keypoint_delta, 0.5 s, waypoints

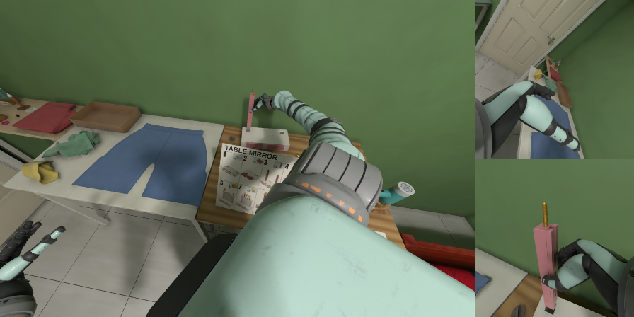R 93 505 737, -70 71 5, 7 -1 100, 19, tips 12 23 104, 17 54 105, 3 55 105. L -374 349 83, 17 -1 98, 94 -29 -17, 81, tips 13 10 103, 18 -89 104, 3 -89 105. Base. Head -51 50. Camera 712, 3 79 61, 100 -4 0

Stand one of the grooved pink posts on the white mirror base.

R499525500500498516498498487t502519494i500489497m500492497 L500500500500500499500499500 B500500500
